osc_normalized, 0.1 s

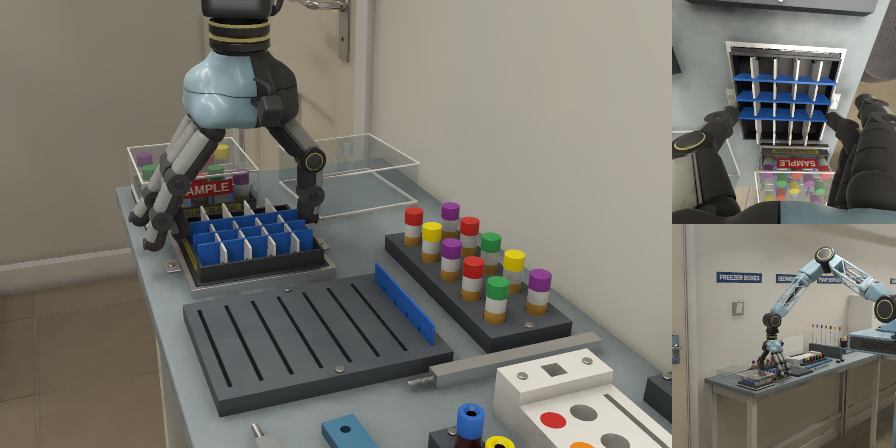R 648 198 47, -1 1 -100, -100 4 1, 118, tips 0 -73 176, 30 100 174, 0 68 178, -30 106 172. Camera 439 -536 370, 36 84 -41, 92 -39 1

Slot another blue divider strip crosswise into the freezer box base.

[0.000, 0.000, 0.000, 0.000, 0.000, 0.000, -0.57, 0.000, -0.006, -0.001, 0.000, 0.000, 0.000, 0.000, 0.000, 0.000, 0.000, 0.000, 0.000]
